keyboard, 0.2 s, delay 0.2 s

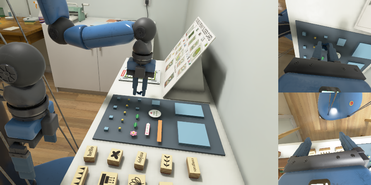R -215 357 304, -8 100 1, 6 0 100, 94. L 15 362 611, -3 100 0, 99 3 -13, 22. Base. Camera 1226, 2 52 86, 100 -4 0

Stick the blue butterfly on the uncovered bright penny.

L> d4 r3 w42 x6
